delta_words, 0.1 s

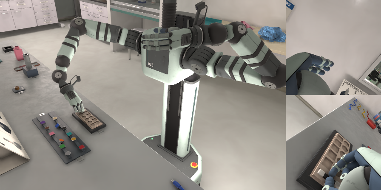R -307 652 920, 15 99 6, 60 -4 -80, 0, tips 15 30 90, 16 45 92, 5 38 54, -9 36 48. L 26 191 668, -93 4 36, 36 2 93, 81, tips 13 10 103, 18 -89 104, 3 -89 105, -11 -90 102. Base. Camera 670, 0 52 86, 100 0 0

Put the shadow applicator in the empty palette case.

R right 0 tipaway 0 open 1t500499500i500501500m500500500r500500500 L right 0 tipaway 0 B500500500
